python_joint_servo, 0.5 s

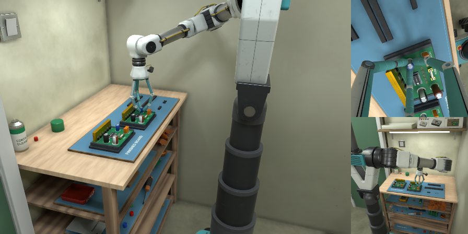R joints 61 60 -86 112 71 -75 -76, 477 -286 47, -5 5 -100, -64 77 7, 10, tips 0 -9 198, 10 7 199, -11 7 199. Torso joints 480. Base. Camera 17 828 567, 23 -88 -42, -96 -27 3
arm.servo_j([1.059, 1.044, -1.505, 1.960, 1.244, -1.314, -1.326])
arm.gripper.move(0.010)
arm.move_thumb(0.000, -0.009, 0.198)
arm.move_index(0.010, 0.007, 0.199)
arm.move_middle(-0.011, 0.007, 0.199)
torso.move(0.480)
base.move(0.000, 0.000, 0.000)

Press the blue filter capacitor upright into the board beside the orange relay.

arm.servo_j([1.071, 1.051, -1.497, 1.977, 1.256, -1.332, -1.321])
arm.gripper.move(0.018)
arm.move_thumb(0.000, -0.013, 0.198)
arm.move_index(0.012, 0.008, 0.199)
arm.move_middle(-0.014, 0.009, 0.199)
